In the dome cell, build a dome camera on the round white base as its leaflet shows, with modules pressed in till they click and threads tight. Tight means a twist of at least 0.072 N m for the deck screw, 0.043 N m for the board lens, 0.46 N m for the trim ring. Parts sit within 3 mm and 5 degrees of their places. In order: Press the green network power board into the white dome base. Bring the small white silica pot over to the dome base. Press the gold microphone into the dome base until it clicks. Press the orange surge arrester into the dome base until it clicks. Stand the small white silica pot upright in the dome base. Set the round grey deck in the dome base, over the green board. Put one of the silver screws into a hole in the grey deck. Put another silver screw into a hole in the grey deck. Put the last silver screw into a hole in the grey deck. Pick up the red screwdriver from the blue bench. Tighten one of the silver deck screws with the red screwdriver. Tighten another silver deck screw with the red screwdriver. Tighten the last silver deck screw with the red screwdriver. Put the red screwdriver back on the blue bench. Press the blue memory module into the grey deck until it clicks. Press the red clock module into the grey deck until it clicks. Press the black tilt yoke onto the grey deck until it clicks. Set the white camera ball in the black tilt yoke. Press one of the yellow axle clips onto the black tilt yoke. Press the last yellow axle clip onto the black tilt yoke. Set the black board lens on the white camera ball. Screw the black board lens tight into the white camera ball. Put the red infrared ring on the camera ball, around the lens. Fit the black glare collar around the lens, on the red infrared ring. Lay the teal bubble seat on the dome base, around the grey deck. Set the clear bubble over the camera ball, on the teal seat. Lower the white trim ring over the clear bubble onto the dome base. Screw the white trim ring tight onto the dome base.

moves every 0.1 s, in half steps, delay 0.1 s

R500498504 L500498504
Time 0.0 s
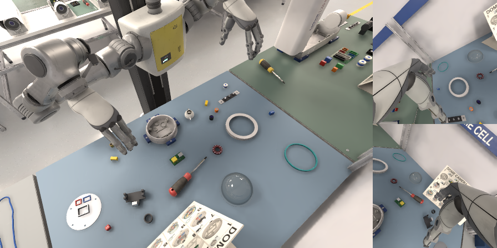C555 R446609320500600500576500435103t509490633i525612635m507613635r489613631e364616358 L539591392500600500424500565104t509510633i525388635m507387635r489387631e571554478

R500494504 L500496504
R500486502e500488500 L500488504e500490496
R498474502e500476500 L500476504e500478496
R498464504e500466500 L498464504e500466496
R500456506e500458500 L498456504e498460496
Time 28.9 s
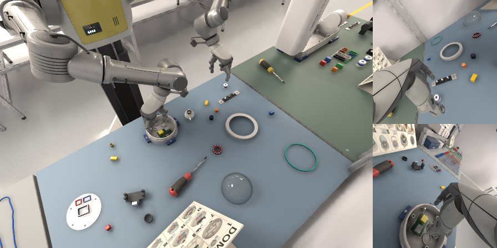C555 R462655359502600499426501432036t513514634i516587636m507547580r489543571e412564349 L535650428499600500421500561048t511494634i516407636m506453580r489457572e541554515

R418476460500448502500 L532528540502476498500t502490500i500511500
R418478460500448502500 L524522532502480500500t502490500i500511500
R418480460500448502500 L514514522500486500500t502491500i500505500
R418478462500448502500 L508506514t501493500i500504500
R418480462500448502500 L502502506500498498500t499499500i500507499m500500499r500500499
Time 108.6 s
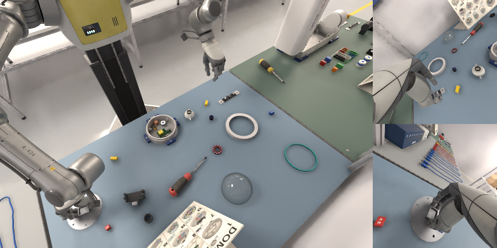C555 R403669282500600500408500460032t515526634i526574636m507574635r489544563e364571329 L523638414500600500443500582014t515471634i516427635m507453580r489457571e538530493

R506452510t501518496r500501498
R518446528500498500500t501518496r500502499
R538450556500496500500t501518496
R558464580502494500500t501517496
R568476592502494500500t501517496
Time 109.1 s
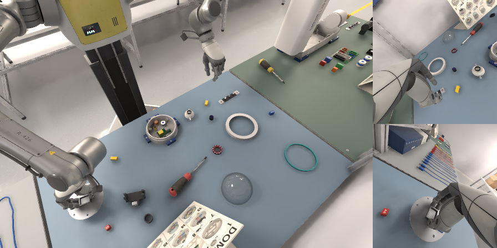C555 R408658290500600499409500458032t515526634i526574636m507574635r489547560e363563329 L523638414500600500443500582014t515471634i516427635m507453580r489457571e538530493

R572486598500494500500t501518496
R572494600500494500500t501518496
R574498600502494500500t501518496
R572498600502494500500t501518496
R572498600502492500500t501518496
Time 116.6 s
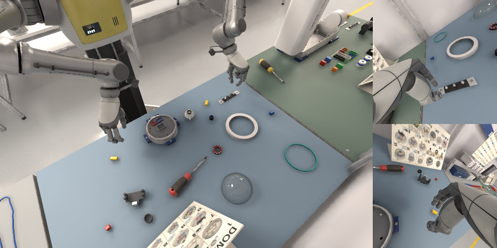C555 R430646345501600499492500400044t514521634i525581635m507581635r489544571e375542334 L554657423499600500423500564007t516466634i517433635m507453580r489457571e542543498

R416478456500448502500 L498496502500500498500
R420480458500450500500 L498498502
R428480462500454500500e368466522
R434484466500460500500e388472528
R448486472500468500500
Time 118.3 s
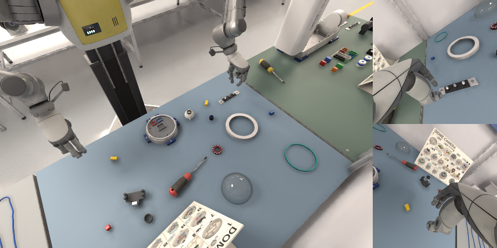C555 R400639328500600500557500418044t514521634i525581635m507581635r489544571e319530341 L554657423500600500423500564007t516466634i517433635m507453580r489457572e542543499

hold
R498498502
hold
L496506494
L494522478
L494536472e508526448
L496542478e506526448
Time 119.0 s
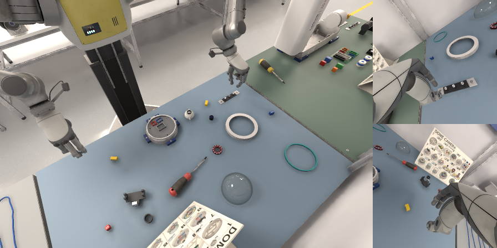C555 R400638328500600500557500418044t514521634i525581635m507581635r489544571e320531341 L553659421500600500423500564007t516466634i517433635m507453580r489457572e542545496

L496538490e504526464
L498530498e504526480
L498516502
hold
hold
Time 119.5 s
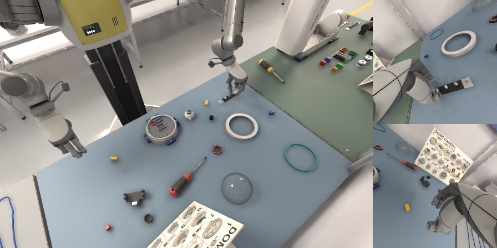C555 R400638328500600500557500418044t514521634i525581635m507581635r489544571e320530341 L553668418500600500423500564007t516466634i517433635m507453580r489457572e544550488

hold
hold
Lt500497500i500501500
Lt501494500i501505500
Lt501494500
Lt501495500i501505500
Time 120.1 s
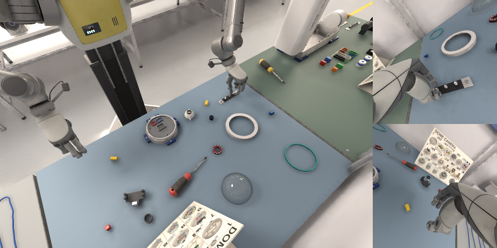C555 R400639328500600500557500418044t514521634i525581635m507581635r489544571e320530341 L553669418500600500423500564002t516462635i517436636m507453580r489457572e544550488

Lt501495500i500505500
Lt500498499i500502499
Lt500496498i500504498m500500498r500500498
Lt500496498m500500496r500500497
Lt501494499i501505499r500500497
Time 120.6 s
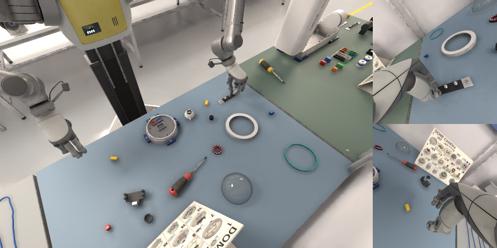C555 R400639328500600500557500418044t514521634i525581635m507581635r489544571e320530341 L553669418500600500423500564000t517460634i517438635m506453579r489457571e544550488

Lm500500497r500500497
Li501505499m500500497r500499497
hold
hold
L498496502
L498494502
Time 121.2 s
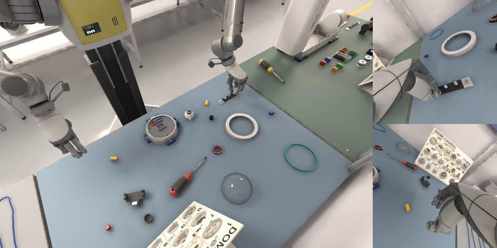C555 R400639328500600500557500418044t514521634i525581635m507581635r489544571e320530341 L553669418500600500423500564000t517459635i518439636m507453575r489456566e544550488

L498494500
hold
hold
L500498502
hold
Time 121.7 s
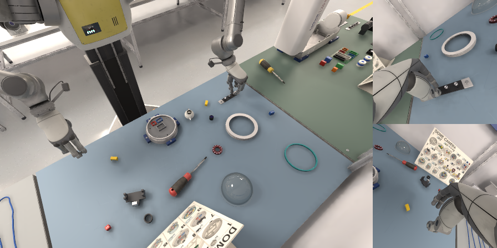C555 R400639328500600500557500418044t514521634i525581635m507581635r489544571e320530341 L553668417500600500423500564000t517459635i518439636m507453574r489456566e544550489

hold
L498498502
hold
hold
hold
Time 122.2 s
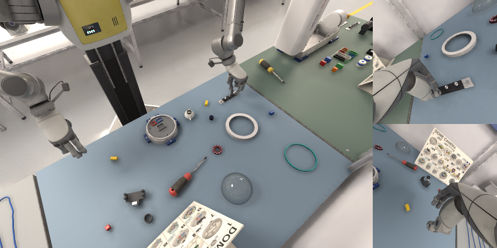C555 R400639328500600500557500418044t514521634i525581635m507581635r489544571e320530341 L553668418500600500423500564000t517459635i518439636m507453574r489456566e544550489

L498496502
L498494502
L498490502
L498482500
L492466498
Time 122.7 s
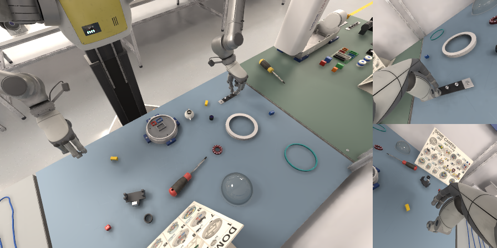C555 R400639328500600500557500418044t514521634i525581635m507581635r489544571e320530341 L553666418500600500423500564000t517459635i518439636m507453574r489456566e543549489

L482450494
L458448482500496500500
L432456468500494500500
L412472460500492500500e496492440
L406482456502492500500
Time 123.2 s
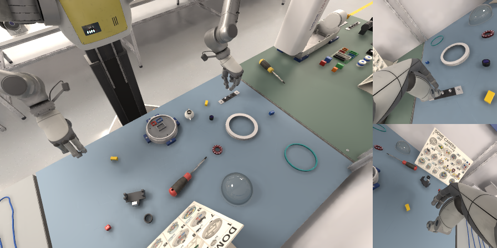C555 R400639328500600500557500418044t514521634i525581635m507581635r489544571e320530341 L543655413500600499421501562000t517459635i518439636m507453574r489456566e542544489

L404492454502490500500
L402494454500490500500
L402498456500492500500
L404498456500492500500e476520398
L404500456500490502500e470520398
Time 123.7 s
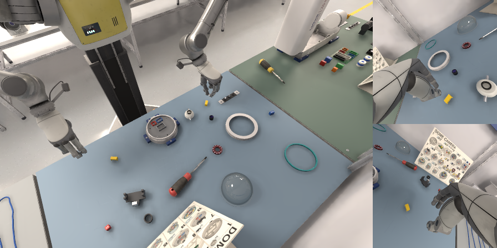C555 R400639328500600500557500418044t514521634i525581635m507581635r489544571e320530341 L518654401500600500416500555000t517459635i518439636m507453574r489456566e540546468

L404500456500490500500e464522398
L404500454500492500500e456526398
L404498456500492500500
L404500456500492500500
L406502458500492500500
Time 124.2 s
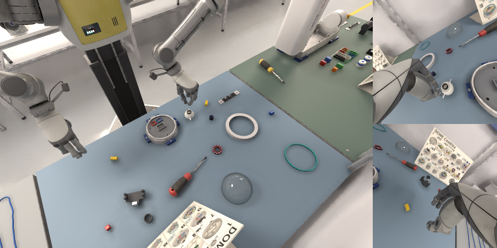C555 R400639328500600500557500418044t514521634i525581635m507581635r489544571e320530341 L493654388500600500412500547000t517459635i518439636m507453574r489456566e530552441

L414504462500492500500
L426506466500492502500
L442508474500494502500
L456510482
L472512490498498500500
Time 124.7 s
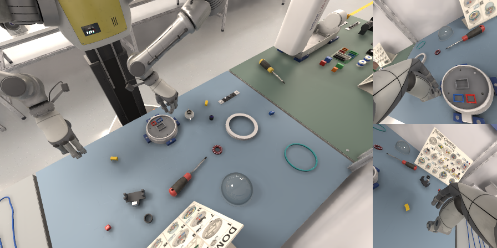C555 R399639328500600500557500418044t514521634i525581635m507581635r489544571e320530341 L473656379500600501409500541000t517459635i518439636m507453574r489456566e516559422

L486510496
L496506500
hold
hold
hold
hold
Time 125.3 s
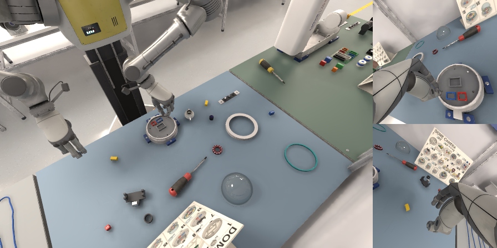C555 R399639328500600500557500418044t514521634i525581635m507581635r489544571e320530341 L470658377500600500409500541000t517459635i518439636m507453574r489456566e512562419

hold
L502498504
hold
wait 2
L502510500
L502520500
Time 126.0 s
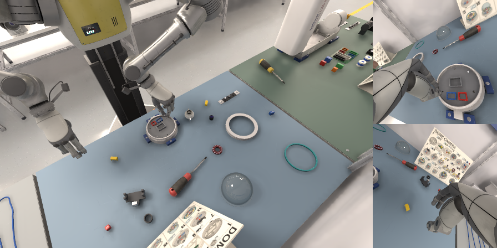C555 R399639328500600500557500418044t514521634i525581635m507581635r489544571e320530341 L470658377500600500409500541000t517459635i518439636m507453574r489456566e512562419

L500520500
L500514500t500494498m500500499r500500499
L502508502t500494498
Lt500495498
Lt500495499
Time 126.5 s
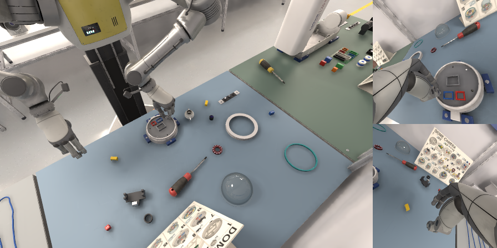C555 R399639328500600500557500418044t514521634i525581635m507581635r489544571e320530341 L470662377500600500409500541000t517459635i518439636m507453574r489456565e512565419

Lt500495499
Lt500495499
Lt500494498
Lt500494498
L500500504t500495498
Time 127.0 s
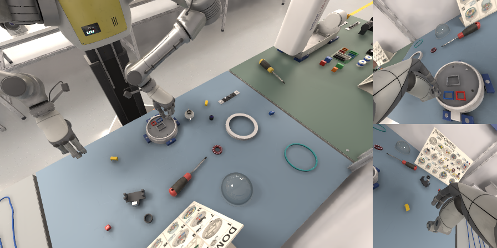C555 R399639328500600500557500418044t514521634i525581635m507581635r489544571e320530341 L470662377500600500409500541000t517459635i518439636m507453574r489456565e512565419

Lt500495498
L498502504t500495499
L498504502t500495499
L500504502t500495499
Lt500494498
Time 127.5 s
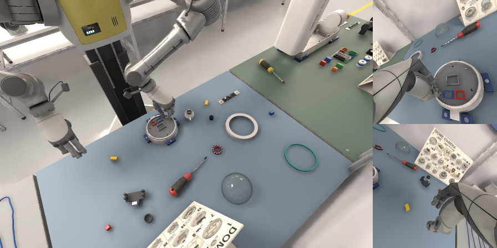C555 R399639328500600500557500418044t514521634i525581635m507581635r489544571e320530341 L470663377500600500409500541000t517459635i518439636m507453574r489456565e512566418

L502502504
Lt500498499
hold
L500498502
hold
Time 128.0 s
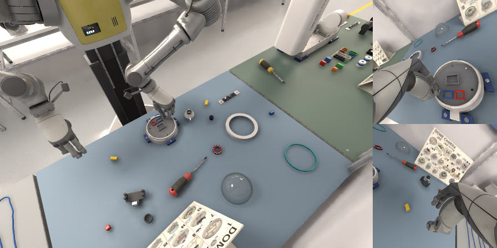C555 R399639328500600500557500418044t514521634i525581635m507581635r489544571e320530341 L470663377500600500409500541000t518454633i518443634m507453574r489456565e512566418

hold
L500494504
L500490504t499503501i499497501m500500507r500501506
L502490502t500500501i500501501
L504496502t500499501
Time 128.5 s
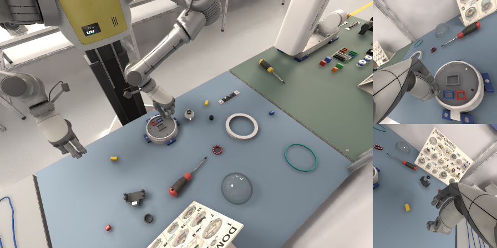C555 R400639328500600500557500418044t514521634i525581635m507581635r489544571e320530341 L470662377500600500409500541000t518456634i518441635m507453577r489457568e512565418

Li500504500
Lt500497499i500504499m500500499
Lm500500497r500499497
Lt501495499i501504499m500500496r500500497
Lr500500497
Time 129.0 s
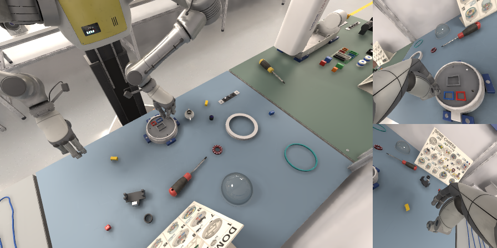C555 R399639328500600500557500418044t514521634i525581635m507581635r489544571e320530341 L471662377500600500409500541000t518455634i518444636m507453578r489456569e512565419

Lm500500497r500500497
Li500505498m500500497
Lm500500498
L502500504i501506498
L502502506
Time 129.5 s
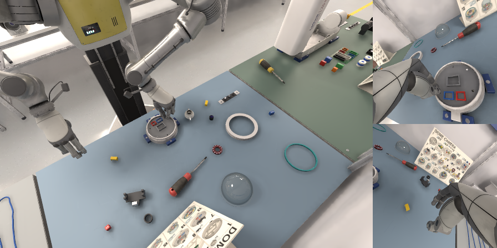C555 R399639328500600500557500418044t514521634i525581635m507581635r489544571e320530341 L471662377500600500409500541000t518455635i518443636m507453574r489456566e512565419

L502504506r500499500
L500504502
L500504502
Li500505499
Lm500500501
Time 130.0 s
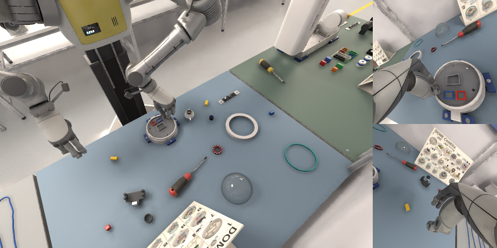C555 R400639328500600500557500418044t514521634i525581635m507581635r489544571e320530341 L471663377500600500409500541000t517455635i518443636m507453574r489455566e512566419

Lr500501501
Lt501496499i501505499
Lm500500501r500501502
Lm500500502
Lr500500502
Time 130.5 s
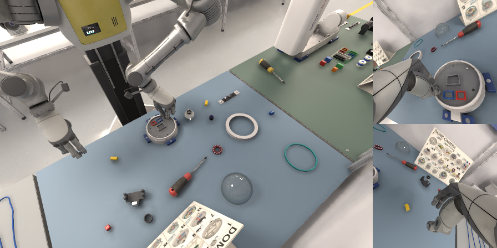C555 R399639328500600500557500418044t514521634i525581635m507581635r489544571e320530341 L471663377500600500409500541000t517456635i518444636m507453575r489456567e512566419

L500494504t500496499i500503499m500500502
L500490502m500500502r500500502
L496492502
L494496502t500496499i500501500m500500502
Lr500500501
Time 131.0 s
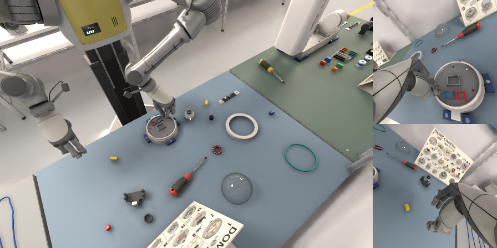C555 R399639328500600500557500418044t514521634i525581635m507581635r489544571e320530341 L470662377500600500409500541000t517457636i518445636m507453578r489456570e512565419

Li501502500
Lt501495499i501504499
Lt501496499
Li500503499
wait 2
Lt501497499i500502500
Li500501500
Lt501496498i501502499
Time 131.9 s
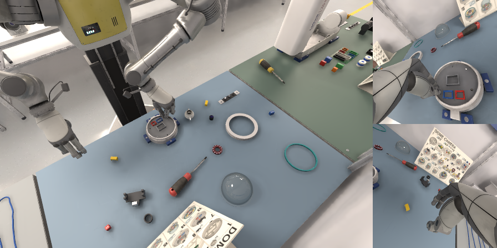C555 R399639328500600500557500418044t514521634i525581635m507581635r489544571e320530341 L470662377500600500409500541000t517457636i518444636m507453580r489456571e512565418

Lt501496498i501504499
Lt501495498i501505498m500500499r500500499
Lt501494498i501506498m500500497r500500498
Lr500500497
L498500502m500500497r500500497
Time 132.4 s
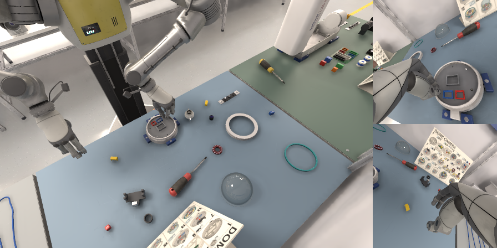C555 R399639328500600500557500418044t514521634i525581635m507581635r489544571e320530341 L470662377500600500409500541000t517456635i518443636m507453578r489456569e512565418

Lm500500497r500499497
L500502502
L500504502t501495498
L500504502i500505498m500500499
L500502502
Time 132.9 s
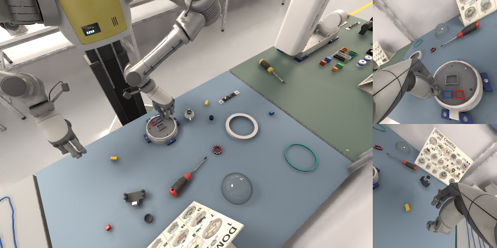C555 R399639328500600500557500418044t514521634i525581635m507581635r489544571e320530341 L470663377500600500409500541000t518456634i518443636m507453574r489455566e511566418

hold
Li501504499
Lt501496499
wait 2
L502500502
Lt501496498
L502500504
L502500506
L500500506t501495499
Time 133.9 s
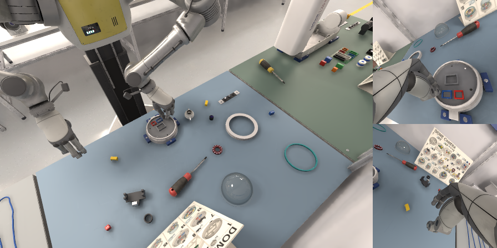C555 R399639328500600500557500418044t514521634i525581635m507581635r489544571e320530341 L470664377500600500409500541000t517456634i518444636m507453574r489455566e511566418

L498500504t501494499i500505499
hold
L498500502
L498500500
L500500500500502500500
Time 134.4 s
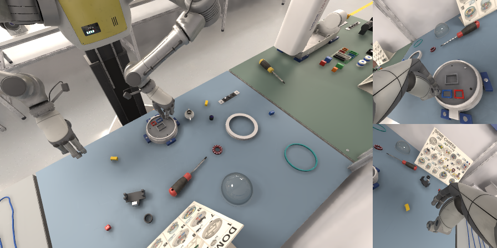C555 R399639328500600500557500418044t514521634i525581635m507581635r489544571e320530341 L470664377500600500409500541000t517456634i518444636m507453574r489455566e511566418

L502502502500516500500t501493499i501506498
L502502504500528500500
L502502504500522500500
Lt501496499i501505499m500500501
Lm500500502r500501501
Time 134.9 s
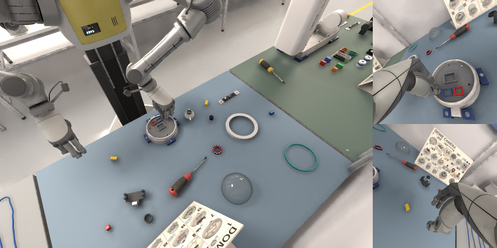C555 R399639328500600500557500418044t514521634i525581635m507581635r489544571e320530341 L470663377500600500415500552000t518455635i518443636m507453574r489455566e512564419

Lr500501502
Lt500497499i500504499m500500503r500501503
hold
Lm500500502r500500502
hold
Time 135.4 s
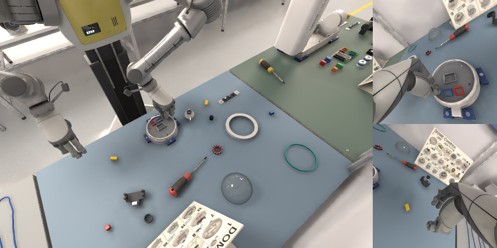C555 R399639328500600500557500418044t514521634i525581635m507581635r489544571e320530341 L470663377500600500415500553000t517455635i518443636m507453577r489456568e513564419

Lt500497499m500500501
Lt500502499i500499500m500500501r500500501
Lt499507499i499493500m500500502r500500502
Lt499509500i499488501m500500502
Lt498509500i498488501
Lt499507500i498486500
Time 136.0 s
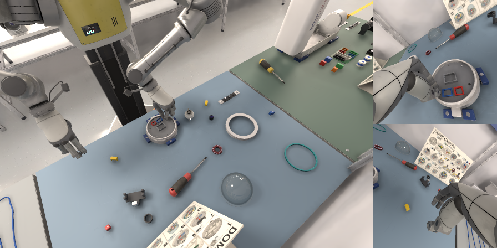C555 R400639328500600500557500418044t514521634i525581635m507581635r489544571e320530341 L470664377500600500415500553000t517460634i518443636m507453580r489456571e513564419

Lt499507500i498486499
Li499488497
Lt499506501i499492497
Li500498499
Lt499505502i500504501
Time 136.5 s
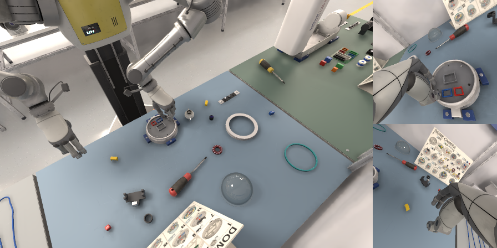C555 R399639328500600500557500418044t514521634i525581635m507581635r489544571e320530341 L470664376500600500415500553007t516464633i516428634m507453580r489456571e512564419

Li501507502
Lt499506502
hold
Li500503500
Li500503500
hold
